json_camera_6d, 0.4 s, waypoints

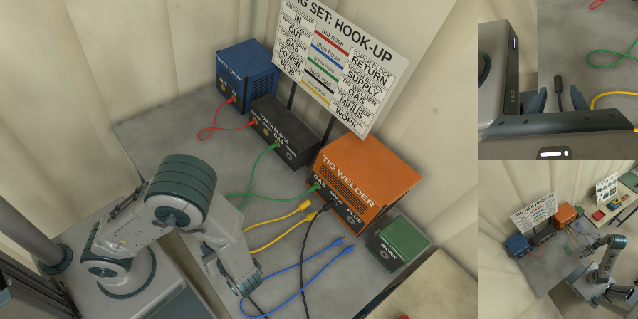R -81 254 960, -42 -11 90, 85 -40 34, 46. Base. Camera 1852, 5 -58 -81
{"arm": {"position": [-0.081, 0.254, 0.960], "rotation": [-0.323, -0.909, -0.265, 0.848, -0.402, 0.345], "gripper": 0.046}, "base": [0.000, 0.000, 0.000]}

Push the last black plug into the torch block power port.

{"arm": {"position": [-0.092, 0.252, 0.983], "rotation": [-0.328, -0.908, -0.259, 0.843, -0.405, 0.353], "gripper": 0.032}, "base": [0.000, 0.000, 0.000]}
